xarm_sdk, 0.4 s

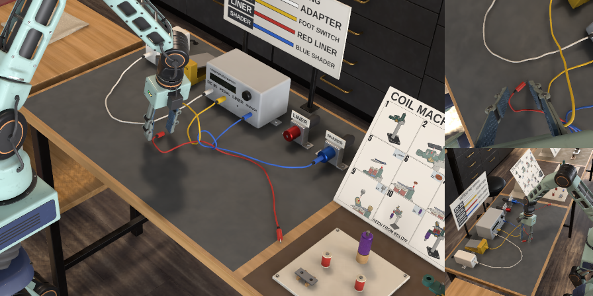R 494 18 38, 6 25 -97, 98 -22 0, 51. Base. Camera -510 -1113 1175, 58 53 -62, 70 -72 5
arm.set_servo_cartesian([493.9, 18.1, 37.8, -180.0, -15.0, 77.2])
arm.set_gripper_position(317)
base.move(0.0, 0.0, 0.0)

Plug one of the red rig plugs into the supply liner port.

arm.set_servo_cartesian([489.5, 14.0, 58.1, -180.0, -15.0, 55.9])
arm.set_gripper_position(231)
base.move(0.2, 0.0, 0.0)
